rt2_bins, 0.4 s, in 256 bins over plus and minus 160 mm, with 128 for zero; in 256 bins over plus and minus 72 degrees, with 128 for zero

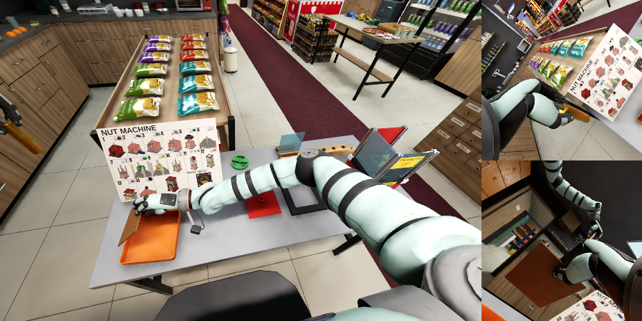R 375 210 197, 7 82 -57, 5 57 82, 0, tips 13 34 103, 18 43 105, 3 43 105. L 501 400 432, 0 0 -100, -97 26 0, 12, tips 12 -26 104, 18 -52 105, 3 -49 105. Base. Head -12 45. Camera 107 -14 670, 64 -15 -75, -21 -98 2

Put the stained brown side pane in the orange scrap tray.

0 128 130 81 128 128 128 254 127 128 129 128 127 128 128 127 127 128 128 128 128 128 128 255 128 128 128 128 128 128 128 128 128 128 128 128 128 128
